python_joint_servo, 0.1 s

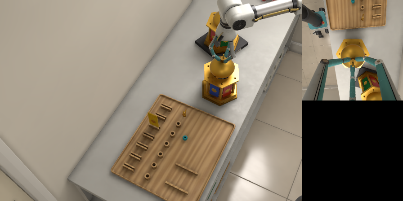R joints 97 78 -101 113 89 -86 75, 479 -455 1077, 0 0 -100, 76 -64 0, 16, tips 0 -14 199, 13 8 199, -13 7 199. Torso joints 502. Base. Camera 268 535 2274, 28 -48 -83, -91 -40 -8
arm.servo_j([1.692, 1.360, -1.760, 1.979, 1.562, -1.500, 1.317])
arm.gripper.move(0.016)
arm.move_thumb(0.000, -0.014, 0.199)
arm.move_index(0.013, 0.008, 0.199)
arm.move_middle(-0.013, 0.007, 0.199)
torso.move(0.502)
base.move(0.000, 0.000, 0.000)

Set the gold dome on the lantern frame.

arm.servo_j([1.697, 1.358, -1.769, 1.982, 1.556, -1.498, 1.323])
arm.gripper.move(0.002)
arm.move_thumb(0.000, 0.000, 0.195)
arm.move_index(-0.003, -0.003, 0.193)
arm.move_middle(0.003, -0.003, 0.193)
